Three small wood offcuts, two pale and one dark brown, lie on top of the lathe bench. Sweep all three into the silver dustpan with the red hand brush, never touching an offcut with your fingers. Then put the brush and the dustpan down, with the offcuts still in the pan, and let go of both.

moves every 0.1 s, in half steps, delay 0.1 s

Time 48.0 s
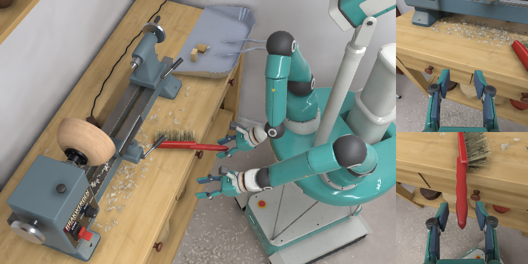C556 R517858477422563506508500600049e563762516 L498843428410542508509500600044e601767417

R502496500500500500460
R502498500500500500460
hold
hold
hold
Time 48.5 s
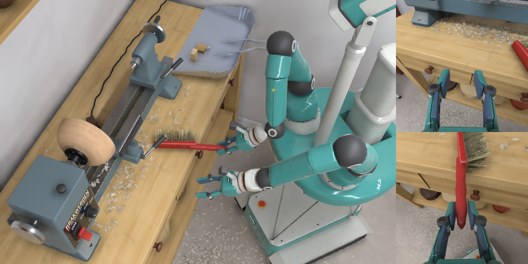C556 R517857477422563507508500600022e563762516 L498843428410542508509500600044e601767417

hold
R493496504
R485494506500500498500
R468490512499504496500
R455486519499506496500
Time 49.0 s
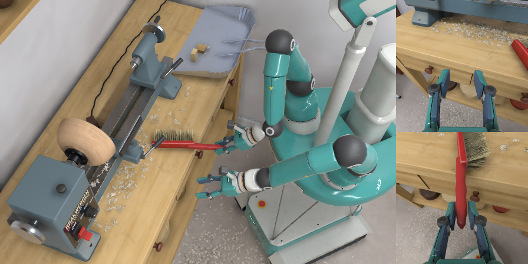C556 R514857478423564507509500600022e563762517 L498843428410542508509500600044e601767417

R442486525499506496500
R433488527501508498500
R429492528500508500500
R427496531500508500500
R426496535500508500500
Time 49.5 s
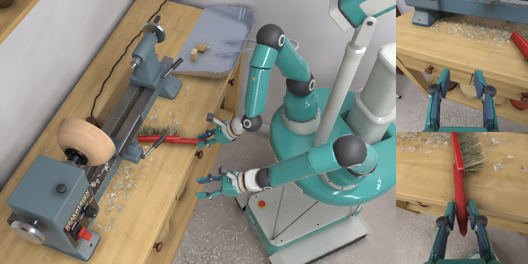C556 R497855485426566512515500599024e556763525 L498843428410542508509500600044e601767417

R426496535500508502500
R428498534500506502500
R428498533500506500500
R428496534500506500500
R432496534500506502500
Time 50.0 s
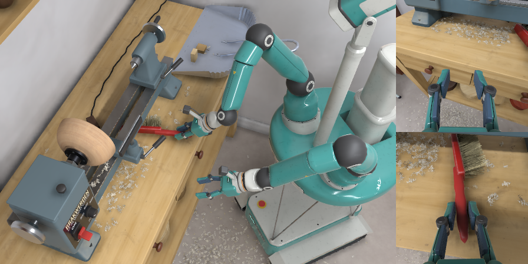C556 R476855495427567517522499598024e548767530 L498843428410542508509500600044e601767417

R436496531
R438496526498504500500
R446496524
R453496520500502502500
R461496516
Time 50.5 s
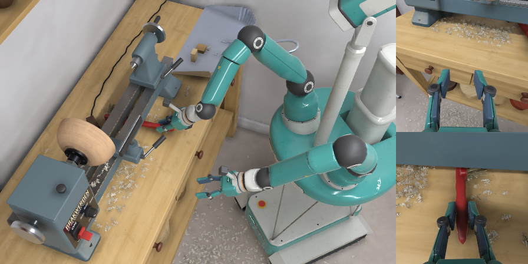C556 R459855502428567519525500597022e541772534 L498843428410542508509500600044e601767417

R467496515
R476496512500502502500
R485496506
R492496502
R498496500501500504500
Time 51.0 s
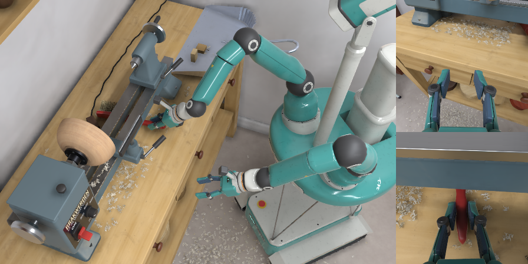C556 R452855505428567520526500597022e538775534 L498843428410542508509500600044e601767417

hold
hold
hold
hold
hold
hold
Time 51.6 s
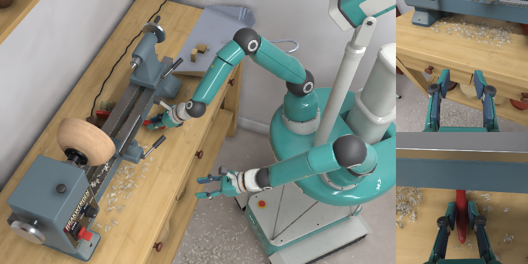C556 R452855505428566520526500597022e537775534 L498843428410542508509500600044e601767417

R500496502500500500513
hold
R502496501500500502500
R502498500
R502498500
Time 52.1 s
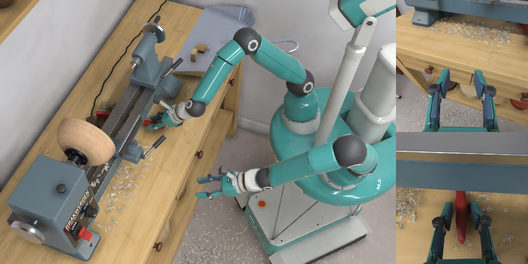C556 R452855505428566520526500597035e538775534 L498843428410542508509500600044e601767417

R512502497
R521504495500498500500
R525504494498498499500
R523504494498498499500
R514500497
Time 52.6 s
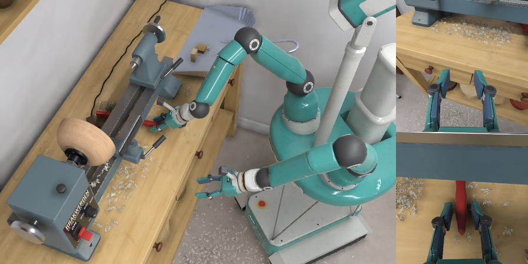C556 R455856504428567519525500597035e539774534 L498843428410542508509500600044e601767417

R506498499
hold
hold
R500498502500500500465
hold
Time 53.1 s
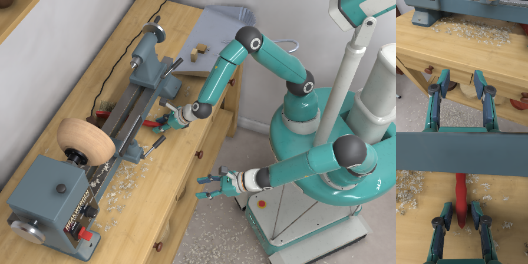C556 R457857504428567518524500597035e539774534 L498843428410542508509500600044e601767417

hold
hold
hold
hold
hold
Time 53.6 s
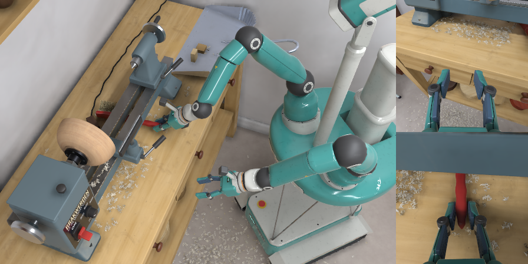C556 R457857504428567518525500597022e539774534 L498843428410542508509500600044e601767417

hold
R496496501
R492494502
R484492504500500498500
R479492507
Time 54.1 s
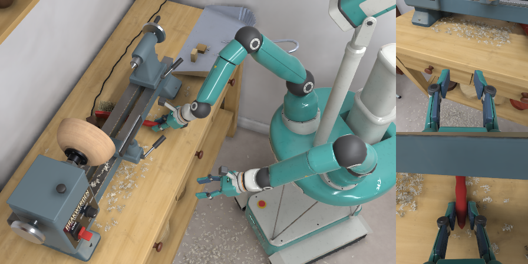C556 R456856504428567518524500597022e539774534 L498843428410542508509500600044e601767417

R479492507
R483490506500500500500
R490492502
R496494501
hold
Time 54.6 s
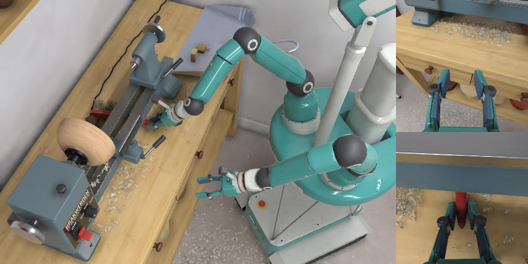C556 R451855505429569518525500597022e537775535 L498843428410542508509500600044e601767417

hold
hold
hold
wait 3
R499494496
R498494492
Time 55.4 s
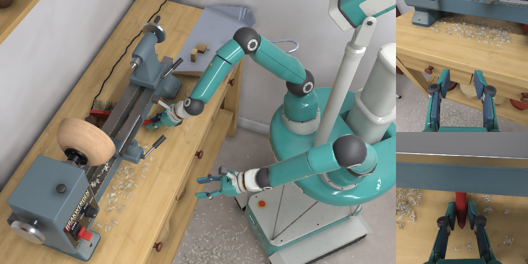C556 R451855505429569518525500597022e537775535 L498843428410542508509500600044e601767417

R495496489500496502500
R495496487500494502500
R494496491500490502500
R495496497500488502500
R499494504500488502500
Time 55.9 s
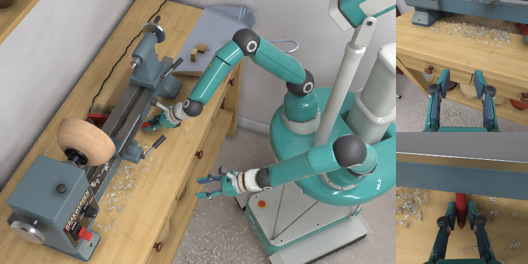C556 R449855503428568514520500598022e537776534 L498843428410542508509500600044e601767417

R500494508500486502500
R500496508500486502500
R500496508500486500500
R500496506500486500500
R501496504500486502500
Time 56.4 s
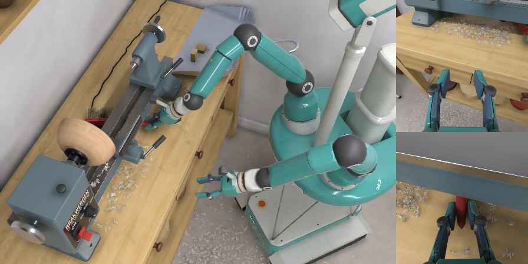C556 R449855505427569505507500600022e538775539 L498843428410542508509500600044e601767417

R502496501500486502500
R502494501500486500500
R502496500500484500500
R503496497500484502500
R505496495500484502500
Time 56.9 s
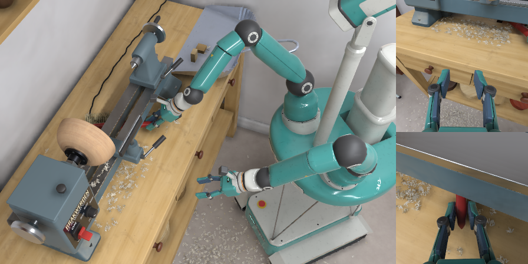C556 R449855505427569494492500600022e539774542 L498843428410542508509500600044e601767417

R505494495500484502500
R506494492500484502500
R508496490500484502500
R509496485499484502500
R508494484498484500500
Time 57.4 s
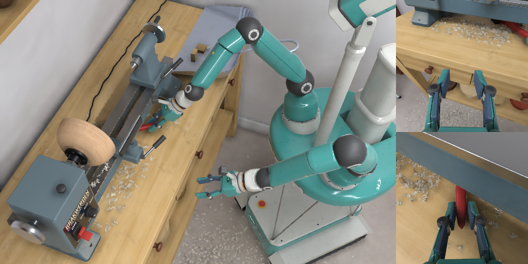C556 R451856502429568483477499597022e540773545 L498843428410542508509500600044e601767417

R510494481500484500500
R513494476500484502500
R516494471500484502500
R517492469499486502500
R518492467498490500500
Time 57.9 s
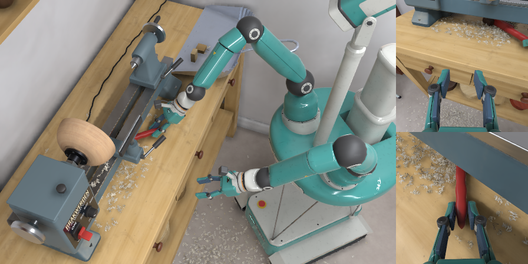C556 R454856496432568473462499593022e541772545 L498843428410542508509500600044e601767417

R518494467500494500500
R516494471500496502500
R513494476499496502500
R508494484
R506494490
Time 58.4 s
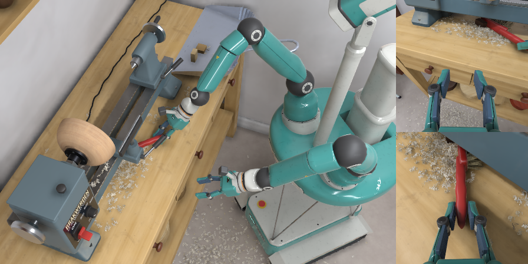C556 R458856488434568469458500591022e541772543 L498843428410542508509500600044e601767417

R503494495
R501494498
hold
hold
hold
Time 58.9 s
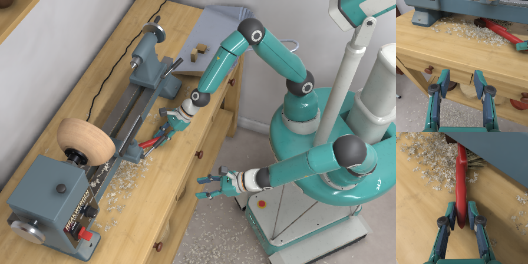C556 R459855487434568469458500591022e541772542 L498843428410542508509500600044e601767417

hold
hold
hold
hold
R507494502500502500500
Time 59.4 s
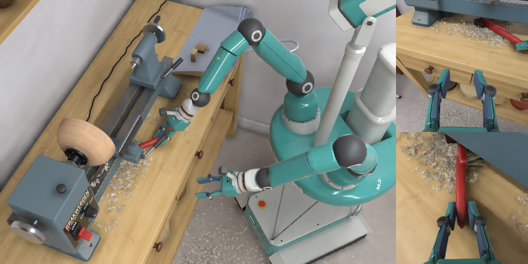C556 R459855487434568469458500591022e541772542 L498843428410542508509500600044e601767417

R516494504500504500500
R533496508500508500500
R548494511500514502500
R563494511500518502500
R570494509500520500500
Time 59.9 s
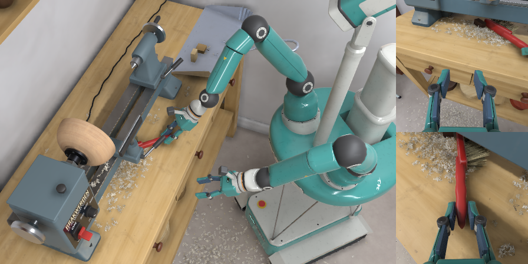C556 R467855489431568475466500594022e545769542 L498843428410542508509500600044e601767417

R575496502500520500500
R576498498500520500500
R576498491500520500500
R575498485498520500500
R574498482500520500500
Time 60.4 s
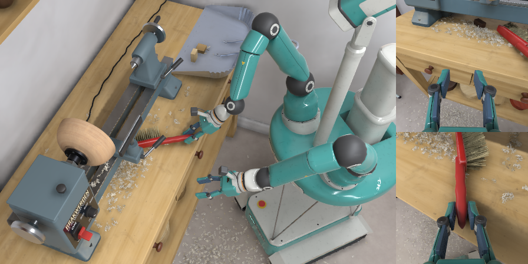C556 R488855489428568490486500599022e553763539 L498843428410542508509500600044e601767417

R573498478500518500500
R570500476500516500500
R568500475500514500500
R562502474500512502500
R553502474499510502500
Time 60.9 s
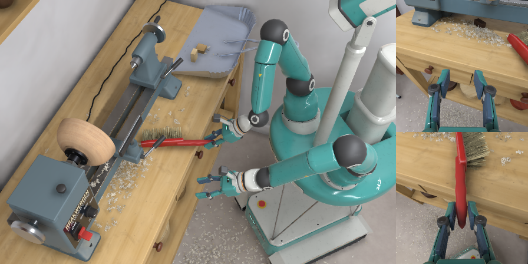C556 R507855482427568502503500600022e559761528 L498843428410542508509500600044e601767417

R544500477499506502500
R535500483500504502500
R524500488
R515498492
hold
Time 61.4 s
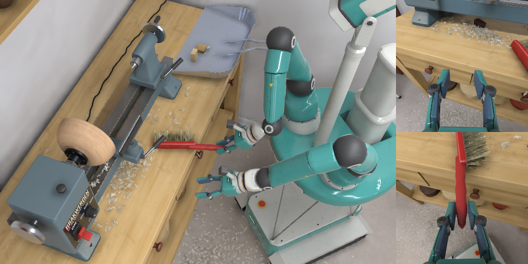C556 R517856477426567506508500600022e563761519 L498843428410542508509500600044e601767417

R502498500500500500525
hold
hold
hold
hold
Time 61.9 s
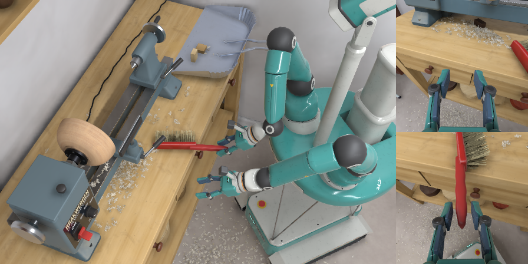C556 R517856477426567506508500600040e564761519 L498843428410542508509500600044e601767417

hold
R500496500500500500538
R500488500
R502476501
R503460505
